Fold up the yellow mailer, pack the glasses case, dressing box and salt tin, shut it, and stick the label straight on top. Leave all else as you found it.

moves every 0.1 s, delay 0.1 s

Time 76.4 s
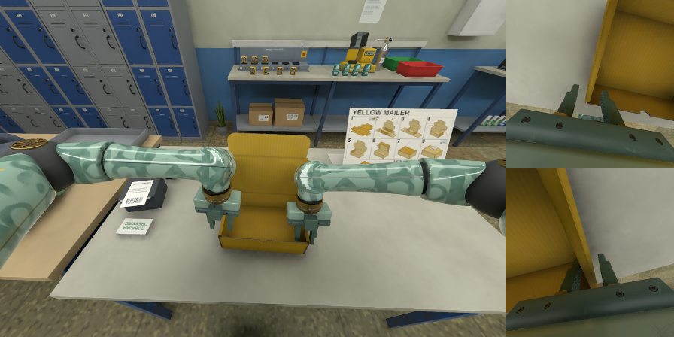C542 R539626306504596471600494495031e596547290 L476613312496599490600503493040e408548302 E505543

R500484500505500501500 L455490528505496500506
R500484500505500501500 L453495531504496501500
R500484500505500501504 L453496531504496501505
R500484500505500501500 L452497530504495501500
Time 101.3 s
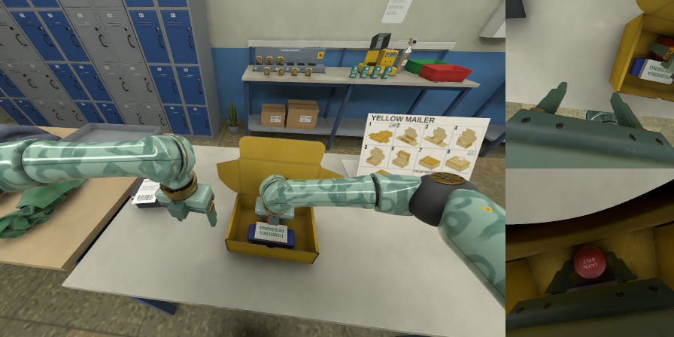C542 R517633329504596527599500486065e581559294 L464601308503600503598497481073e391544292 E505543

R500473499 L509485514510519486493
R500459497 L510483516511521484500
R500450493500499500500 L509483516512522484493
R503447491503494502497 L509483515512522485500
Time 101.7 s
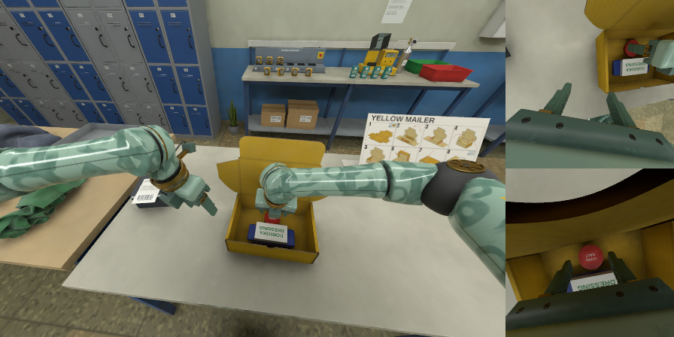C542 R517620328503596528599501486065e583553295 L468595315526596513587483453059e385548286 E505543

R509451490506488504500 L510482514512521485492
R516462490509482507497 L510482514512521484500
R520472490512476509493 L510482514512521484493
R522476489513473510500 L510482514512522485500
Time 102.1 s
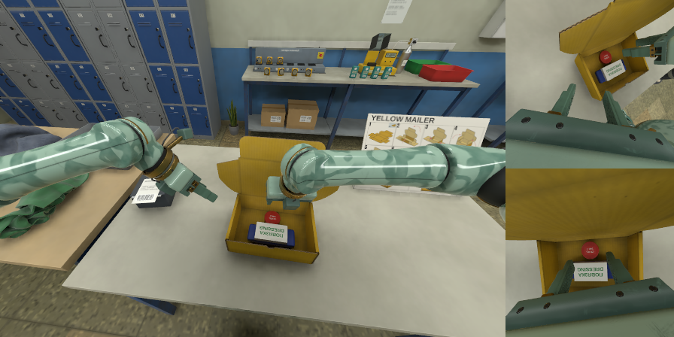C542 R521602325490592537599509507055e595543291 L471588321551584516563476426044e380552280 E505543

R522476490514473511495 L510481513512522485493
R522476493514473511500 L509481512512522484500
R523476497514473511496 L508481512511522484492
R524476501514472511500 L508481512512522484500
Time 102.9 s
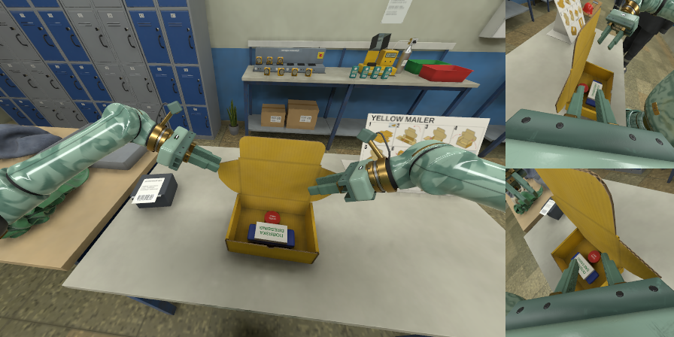C542 R541581323432564537558516580038e631548255 L478572333587549494497492400022e384562281 E505543

R525475506514473511497 L506495542505508494500
R522477511514474511500 L505507545502503498500
R515481516513476510494 L502518539
R492494521508485506500 L498533524
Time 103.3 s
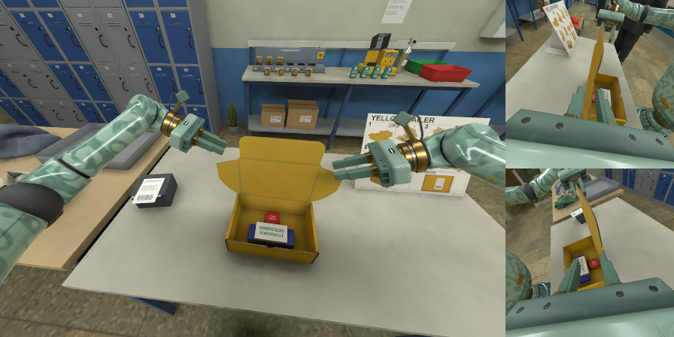C542 R552572327413546518523505597029e632551251 L480572349590542486485499401022e397564292 E505543

R471509523503495502496 L495543508500499501503
R464515516 L494541500
R469514508500500500500e487506517 L495531498
R482508502 L498516499
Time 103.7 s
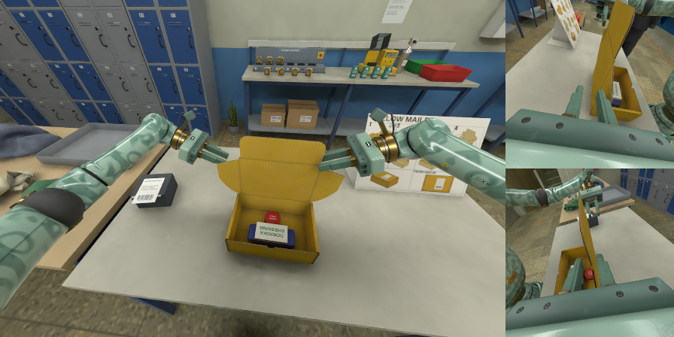C542 R542575335410542512514501599025e625557263 L479588353590542486485499401025e403570293 E505543

L500505499
hold
hold
R500500499500500500475
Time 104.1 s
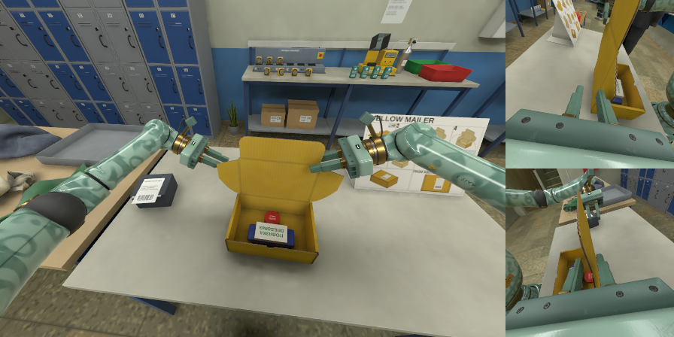C542 R539576336410542512514501599025e623557266 L478591353590542487486499401025e403572293 E505543

hold
hold
hold
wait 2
L500500498500500500509
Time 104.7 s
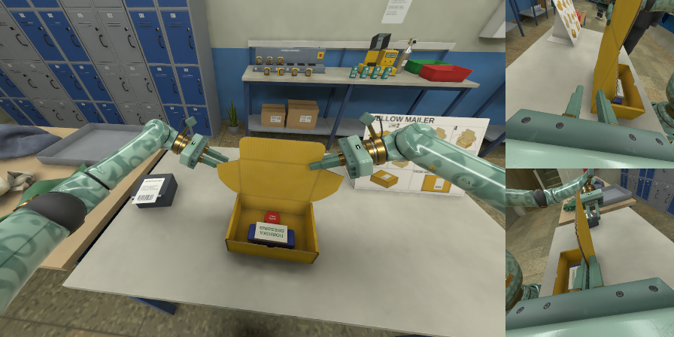C542 R539577336410542512514501599002e623557265 L478591353590543487486499401025e403572293 E505543

L499500489
L499499480500500500511
L502499479
R500499501 L507499483500500499506
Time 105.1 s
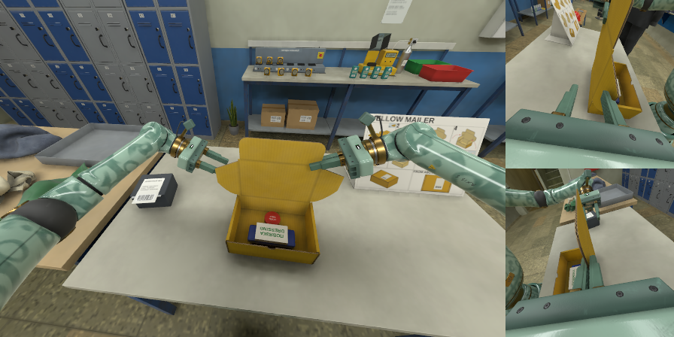C542 R539577335410542510512501599002e623557266 L478591348589543487486499401044e400573290 E505543

L513499485
L516499485
L520499486500501500500
L522499487500501500496
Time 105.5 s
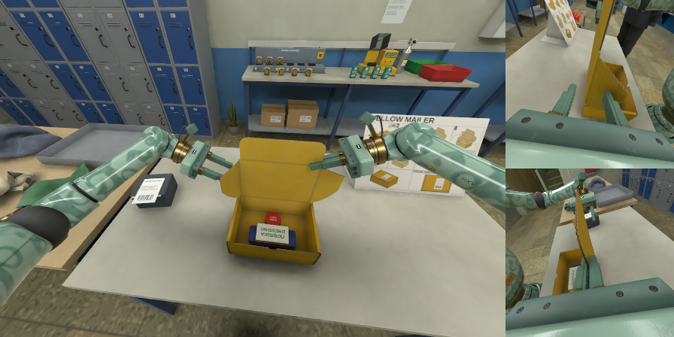C542 R539577336410542511512501599002e623557266 L483591342590542487486499401050e397575287 E505543

L524500491
L524500493500499500486
L523499496
L522499499500500499470
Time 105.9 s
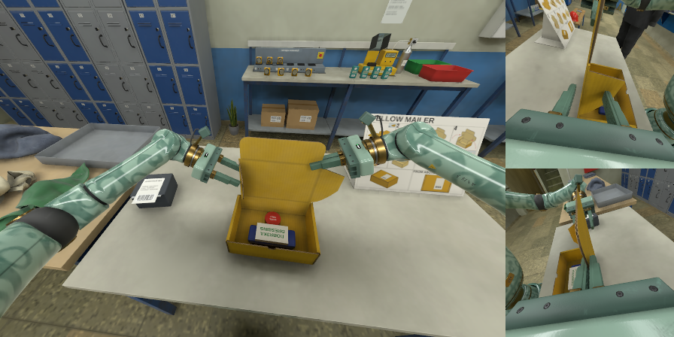C542 R539577336410542511513501599002e623557266 L493591338589543487486499401050e400577288 E505543

L520499502
L516500503500500500500
L510500502
hold
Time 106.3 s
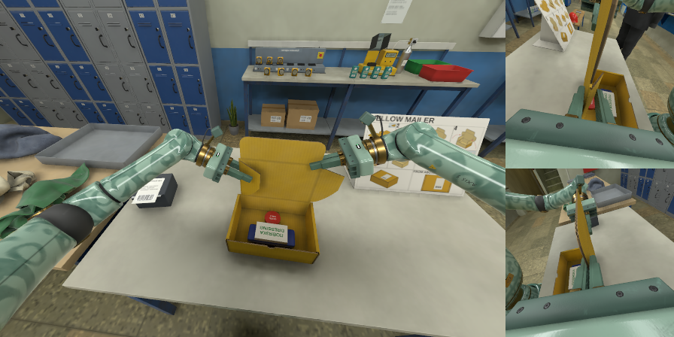C542 R539577336410542512514501599002e623557265 L500591339590542486485499401020e405578290 E505543

hold
L500499500500500500487
hold
hold
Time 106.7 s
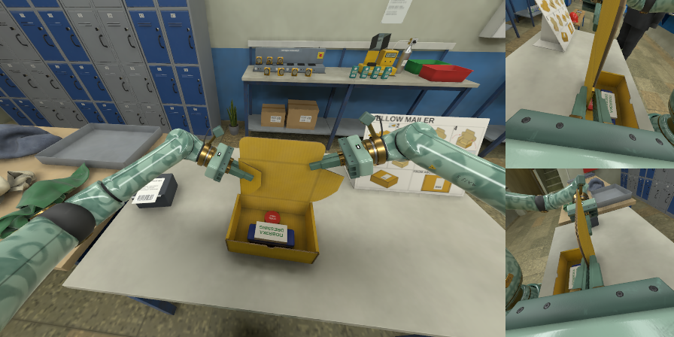C542 R539577336410542511513501599002e623557265 L500591339590542486485499401009e406578291 E505543

hold
R499499500500501500522
L501499499500499500497
hold
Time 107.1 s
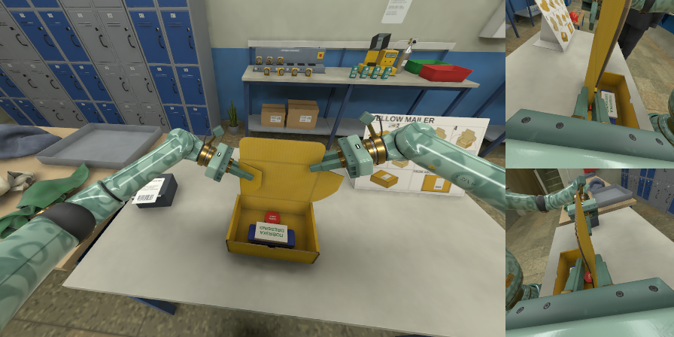C542 R538576336410542512513501599024e623557266 L500591339590542486485499401008e406578291 E505543

hold
R503499499
R518491497
R533483496500500500496 L499499500501500499500
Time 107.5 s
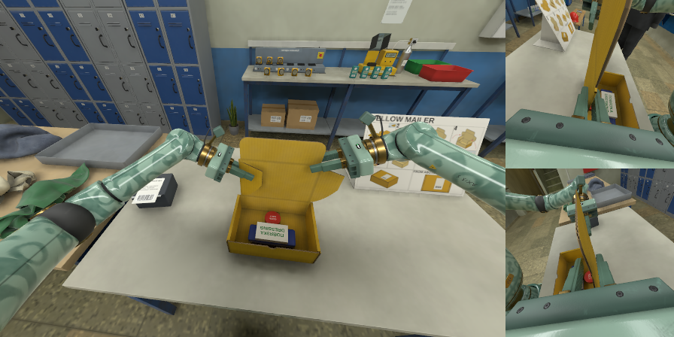C542 R539576336410542512513501599024e623557265 L501591339590542487486499401008e406578291 E505543

R538482501e508496490 L499499497504500499500
R534488506501500500500e502504496 L499500494507500499500
R525498510504500499500e498509499 L498501491510500498500
R517508508508500499500e499510497 L498501488514500498500
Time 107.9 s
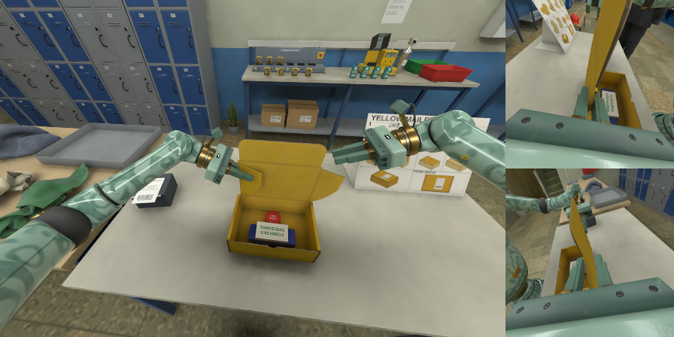C542 R555570337410542513514500599020e626556261 L500591338590542490486506401008e405579289 E505543

R510521499512500498500 L498502486515500498500e486506486
R506532491514500498504 L498502488513500498500
R504537489514500498500 L499501492
R503537491512500498510
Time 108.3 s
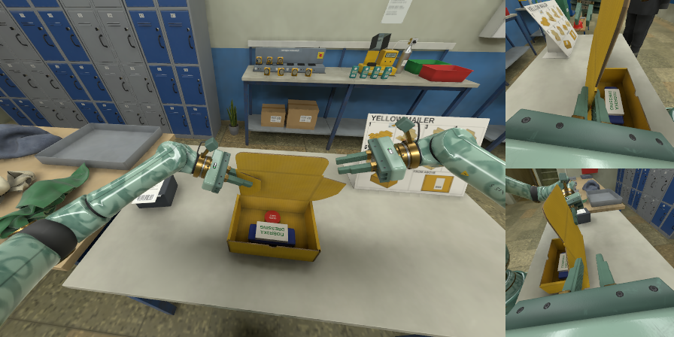C542 R559580336411541520514483598024e627561257 L500592333591541498487525404008e399581284 E505543

R500527487 L500500499501501500500
R495515480502500500510
R491507480 L500500499
R488506485500500499506
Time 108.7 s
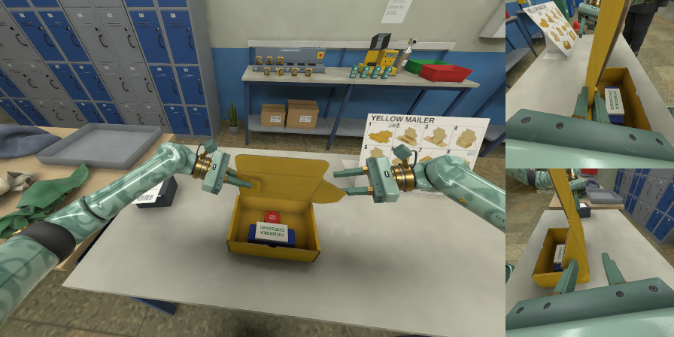C542 R558590330412540524514474596044e629566249 L500592333591541498486526405008e399582283 E505543

R484505489
R480504490
R478502492 L500500500500499500500
R477501495500499500496
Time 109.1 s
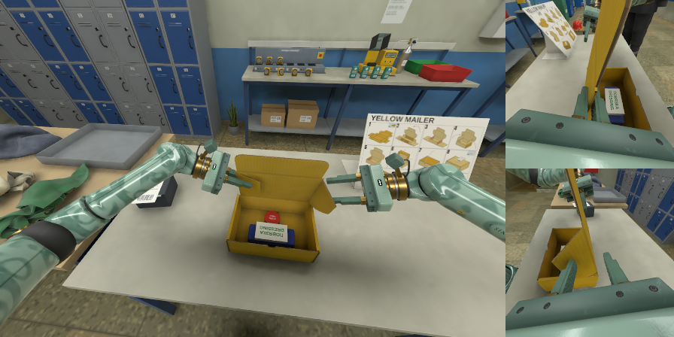C542 R551592326412541524514474596050e630566247 L499592333591541497486526405008e399582283 E505543

R477501498
R479500499500500500494
R482501497504500500500 L500501497504500499500
R487502495508501499500e500502498 L500502493508500499500
